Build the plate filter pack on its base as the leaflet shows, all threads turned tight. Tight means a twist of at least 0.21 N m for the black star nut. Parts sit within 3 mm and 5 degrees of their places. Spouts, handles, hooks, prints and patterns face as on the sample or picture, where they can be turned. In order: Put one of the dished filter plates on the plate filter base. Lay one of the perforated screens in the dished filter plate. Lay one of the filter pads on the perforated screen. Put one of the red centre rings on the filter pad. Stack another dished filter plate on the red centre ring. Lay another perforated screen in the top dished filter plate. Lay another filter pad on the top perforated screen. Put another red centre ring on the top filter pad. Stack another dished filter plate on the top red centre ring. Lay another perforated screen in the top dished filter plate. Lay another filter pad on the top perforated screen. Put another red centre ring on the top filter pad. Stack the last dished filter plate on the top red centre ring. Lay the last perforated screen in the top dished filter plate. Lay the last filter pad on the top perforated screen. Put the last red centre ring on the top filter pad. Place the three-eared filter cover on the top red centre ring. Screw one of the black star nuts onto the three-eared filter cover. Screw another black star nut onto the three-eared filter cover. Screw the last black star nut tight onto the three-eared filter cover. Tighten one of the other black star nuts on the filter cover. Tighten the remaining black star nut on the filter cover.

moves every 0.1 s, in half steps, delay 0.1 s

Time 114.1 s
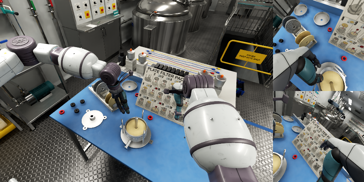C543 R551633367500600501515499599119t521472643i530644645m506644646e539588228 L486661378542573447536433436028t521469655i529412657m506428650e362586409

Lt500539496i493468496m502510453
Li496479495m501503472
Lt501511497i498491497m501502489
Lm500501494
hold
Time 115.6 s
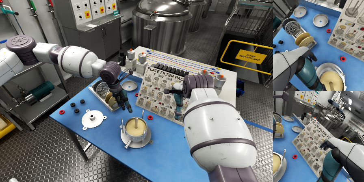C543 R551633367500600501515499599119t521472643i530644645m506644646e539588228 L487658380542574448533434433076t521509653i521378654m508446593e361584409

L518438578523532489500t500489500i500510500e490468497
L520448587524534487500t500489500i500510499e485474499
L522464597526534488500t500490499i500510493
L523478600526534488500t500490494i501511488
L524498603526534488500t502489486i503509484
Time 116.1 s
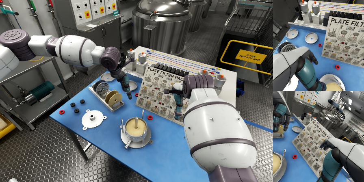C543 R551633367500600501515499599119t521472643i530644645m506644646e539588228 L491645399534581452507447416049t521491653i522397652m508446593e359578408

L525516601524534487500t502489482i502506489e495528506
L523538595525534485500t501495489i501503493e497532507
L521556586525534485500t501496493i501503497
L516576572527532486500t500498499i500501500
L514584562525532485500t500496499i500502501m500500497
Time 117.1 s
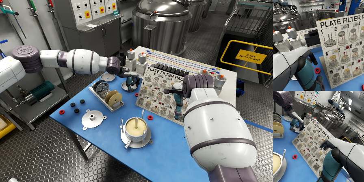C543 R551632367500600501515499599119t521472643i530644645m506644646e539588228 L499673436528591470447489416027t524475635i525410635m508446592e357600411

L502554510512516493500
L500528504
L500512500502502496500
L500500500501500498500
hold
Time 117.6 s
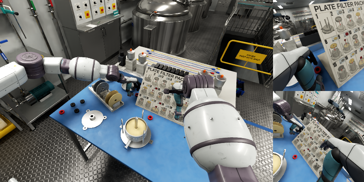C543 R551633367500600501515499599119t521472643i530644645m506644646e539588228 L500685439529593476437500423026t524475634i525410635m508446593e356608411

hold
hold
L507510508
L513522515
L520536523
L521544526
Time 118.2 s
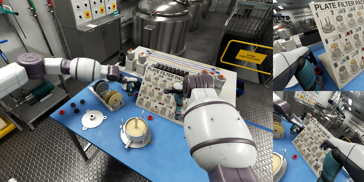C543 R551632367500600501515499599119t521472643i530644645m506644646e539588228 L501687441529593476437500423026t524475633i525410635m508446593e358610410

L517542519
L506536510e514518494
L502528501e508510497
L500520500
L500512500
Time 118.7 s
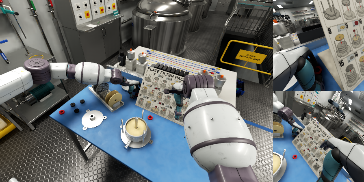C543 R551633367500600501515499599119t521472643i530644645m506644646e539588228 L504696444529593476436499423026t524475633i525410635m508446593e363616408

hold
Li500500501
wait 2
Lt500497500i500503500
Lt500495500i500505500
hold
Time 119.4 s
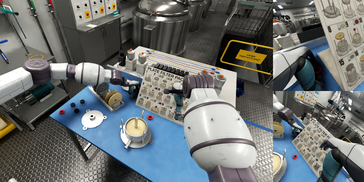C543 R551632367500600501515499599119t521472643i530644645m506644646e539588228 L504697444529593476437500423024t524474633i525411635m508446593e364616408

Li501504501
Lt499497501i500504501
Li500504501
Lt499497500i500505500
Lt499500500i500501500
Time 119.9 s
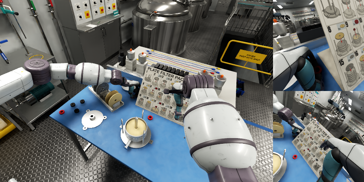C543 R551632367500600501515499599119t521472643i530644645m506644646e539588228 L504697444529593476437500423017t525469633i526417635m508446593e364616408

Lt500498499i501502499m500500498
Lt500495499i501504498m500501496
L497498501i501505498
L493480501t500494499i501507498m500500496
L482452500500498500500t500496499i501506498m500500496
L465420494500496500500t500498499i500504499m501500496e451446519
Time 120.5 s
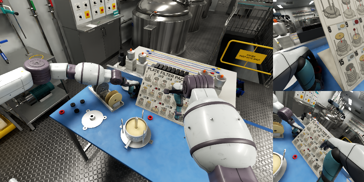C543 R551633367500600501515499599119t521472643i530644645m506644646e539588228 L503696444529593476437499423015t525468633i526418635m508447588e363616408

L454400480500494500500i500503499m501500496e437430520
L454392467500492500500m500500497e434424517
L464398447500492500500i501504499m500499497e447432512
L479404430499492502500t500497498i501505498m500499497e462436506
L492416412499492502500i501506498e479444501
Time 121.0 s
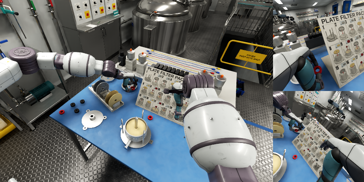C543 R551632367500600501515499599119t521472643i530644645m506644646e539588228 L494672438531593478441501419015t525467633i526418635m509446583e349600413

L501422401499492502500t500496499i501507498m500499498e495448497
L508434393499494502500t500496498m500499498e509456495
L515442387499494502500e521460493
L521452383499492502500i501507497e534464490
L524458381499492502500e546468487
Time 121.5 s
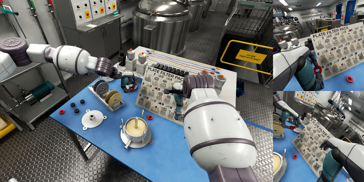C543 R551633367500600501515499599119t521472643i530644645m506644646e539588228 L494654414532593481447501415015t525467633i526418636m509444579e348588412

L524470381499492502500e554472484
L525478379499492502500e558472481
L527480380500492500500e567472477
L524492378500494500500e567482477
L515504381499494502500e567494477
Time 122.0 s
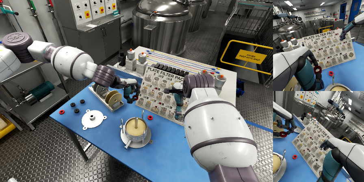C543 R551632367500600501515499599119t521472643i530644645m506644646e539587228 L501646385534593483454500411015t525467633i526418635m509444579e361581408

L507512390499494502500e563494475
L498520412499494502500
L494522444500496500500t500497499i501506498
L493524474i501505498
L496520494t500499500i500503499
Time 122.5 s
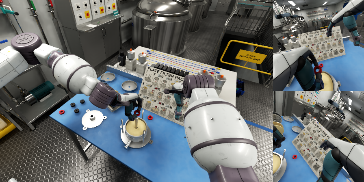C543 R551633367500600501515499599119t521472643i530644645m506644646e539587228 L502649360534593485458500409015t525467633i526418635m509444579e374581403

L500514500m500500502
Lt500499499m500501503
Li501504499
hold
hold
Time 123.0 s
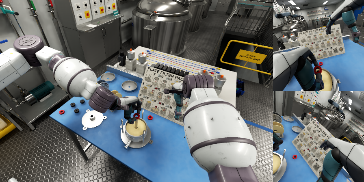C543 R551633367500600501515499599119t521472643i530644645m506644646e539587228 L502652360534593484458500409015t525467633i526418636m509445581e375583403

hold
hold
L499504502
L500508500
L498510499
L500510500
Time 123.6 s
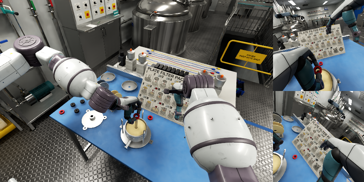C543 R551633367500600501515499599119t521472643i530644645m506644646e539587228 L502652360534593484458500409015t525467633i526418636m509445582e375583403

L500510500
L500510500e503500499
L500506500
hold
hold
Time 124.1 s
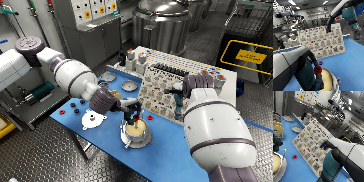C543 R551633367500600501515499599119t521472643i530644645m506644646e539588228 L502655360534593484458500409015t525467633i526418636m509445582e375584403

hold
hold
L500520500
L500542500
L500566500i500505498m500500501e508540502
L500574500i500504498e509540500
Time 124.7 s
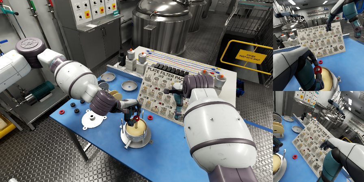C543 R551632367500600501515499599119t521472643i530644645m506644646e539588228 L502659359534593484458500409015t525467633i526418636m509445582e376587404

L501574498e509542500
L500566500e510540498
L500550500e504532500
L499532502e503518499
L500514500
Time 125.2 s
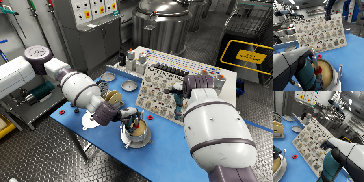C543 R551633367500600501515499599119t521472643i530644645m506644646e539588228 L502675359534593484458500409015t525467633i526418635m509445583e378596404

hold
hold
hold
L500498500i500502500
L500494500t501500500i500501500
L500488500t500501500i500499500
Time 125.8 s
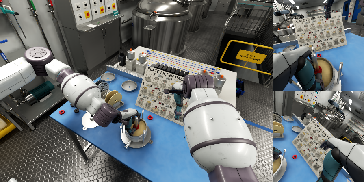C543 R551633367500600501515499599119t521472643i530644645m506644646e539588228 L502677359534593484458500409015t525467633i526417635m509445583e378597403

L500482500
L500464500t500502500i500499500
L500442500t500502500i500499500e493462501
L500412500t500503500i500498500e488442501
L497394505t500501500e485432499
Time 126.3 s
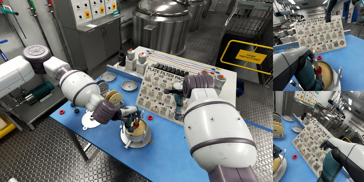C543 R551633367500600501515499599119t521472643i530644645m506644646e539588228 L502670359534593484458500409019t525470634i525416636m509445583e377593404

L496400531503508504500m500501505e463438509
L491422565506518505500m500500507e444450515
L487460600508526506500m500500507e430472521
L485490619508528506500m500500505e426492524
L483516627507530508500e431504522
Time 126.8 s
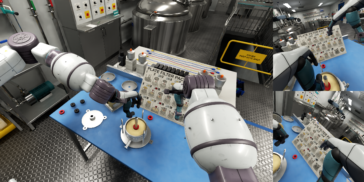C543 R551632367500600501515499599119t521472643i530644645m506644646e539588228 L500649370530594485449502414020t525471633i525414636m509446589e367580406

L484524625509530509500m499500502e439512520
L485524624510530507500e446510516
L484530621510530507500e458518513
L484534621510530507500m500500501e463520511
L484532621511530505500e476520508
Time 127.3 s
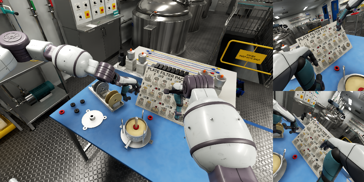C543 R551633367500600501515499599119t521472643i530644645m506644646e539588228 L495655401519597486429504430020t525471633i525414636m508446592e353582410

L482538620510530507500
L485534619510530507500
L485538617510530507500
L485540617511530505500e509554504
L485540617513530506500e515554501
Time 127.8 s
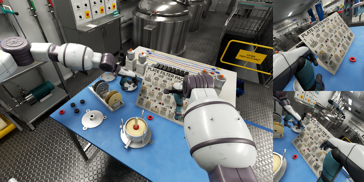C543 R551633367500600501515499599119t521472643i530644645m506644646e539588228 L491663432509599490413503451020t525471633i525414636m508446593e350590412

L484542616512530508500e530560497
L486544611512530508500e537564491
L487540605511528505500e544558488
L488536579509520504500
L492522554507514503500
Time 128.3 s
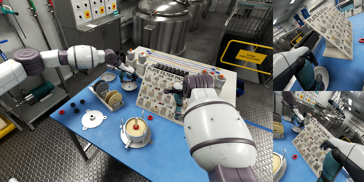C543 R551633367500600501515499599119t521472643i530644645m506644646e539588228 L486674460502600497403501475020t525471633i525414636m508446593e358605411

L497510525
hold
hold
hold
hold
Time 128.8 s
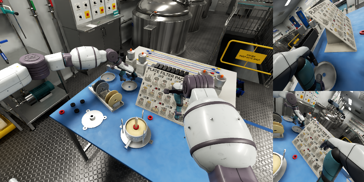C543 R551632367500600501515499599119t521472643i530644645m506644646e539588228 L485677468500600500402500481020t525471633i525414636m508446593e362609409

Lt499499500i500499500
Lt499505506i499490503m500498505
L500500500t499525516i499471506m499485526
Lt498550513i502447503m497444546
Lt496560496i505442493m498412536
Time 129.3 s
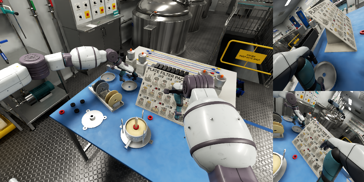C543 R551633367500600501515499599119t521472643i530644645m506644646e539588228 L485677468500600500402500481048t524485646i524394641m507439611e362609409

Lt496546485i505463491m499418513
Lt498526483i503479490m500451494
Lt501511489m500479493
Lm500488494
Lt501502497m500493496
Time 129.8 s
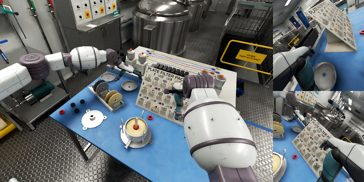C543 R551633367500600501515499599119t521472643i530644645m506644646e539588228 L485677468500600500402500481119t521543632i529341631m506345634e362609409

hold
L500502500t500498501i501501502m500502502
L502514501t500494504i501505505m500506506
L501526503t500492509i500508508m500509509
L501542503t500489509i500510509m500510509
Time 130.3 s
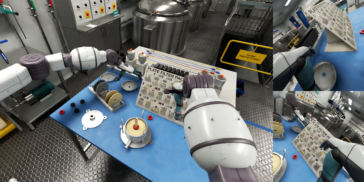C543 R551632367500600501515499599119t521472643i530644645m506644646e539588228 L485679468500600500402500481119t521541632i530344634m506344635e362609409

L500546504t500492508i500503503m500501500
L502548501t500498501i500502501m500501500
L502544501t500504498i500502502m500501502
L500536500t500501499i500505504m500504504e509514495
L499526502t500498501i500505504m500505504
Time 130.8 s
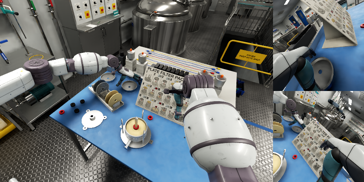C543 R551633367500600501515499599119t521472643i530644645m506644646e539588228 L486690468500600500402500481119t522535639i530351641m506350641e365616408

L500514500t500496502
hold
L500500500500502500500
hold
L500500500
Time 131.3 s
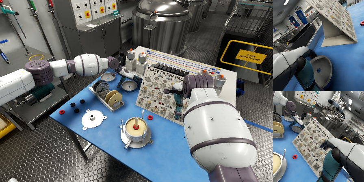C543 R551633367500600501515499599119t521472643i530644645m506644646e539588228 L485692468500600500402500482119t522531641i530355644m506354644e365617407

hold
Lt500503498i500501500
Lt500501499i500503501m500501500
Lt500501500i500499500m500500501
Lt500499501
Lt500499501
Lt500497501i500501500m500501500
Lt500496503i500505503m500505503
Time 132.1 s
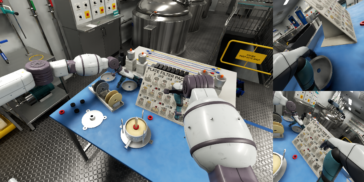C543 R551633367500600501515499599119t521472643i530644645m506644646e539588228 L485692468500600500402500482119t522531642i530354644m506354645e366618407

Lt500495503i500506504m500506504
hold
Lt500497501i500505503m500505503
Lt500498501i500505503m500505503
Lt500498502i500500499m500505503
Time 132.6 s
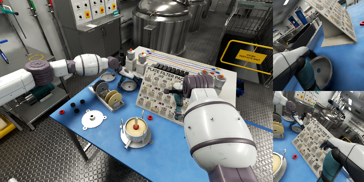C543 R551633367500600501515499599119t521472643i530644645m506644646e539588228 L485692468500600500402500482119t521525645i530360648m506362650e366618407

Lt500497502i500499499m500505503
Lt500497502m500499499
Lt500495503i500499500m500499499
Lt500495503i500499500
Lt500495503
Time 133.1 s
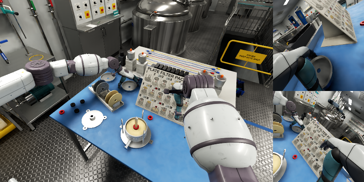C543 R551633367500600501515499599119t521472643i530644645m506644646e539588228 L485692468500600500402500482119t521521648i530359647m506362651e366618407

Lt500495503
Lt500495502
Lt500493502
Lt500494502
Lt500497501
Lt500499500i500504501m500502500
Lt500489502i500510503m500506501
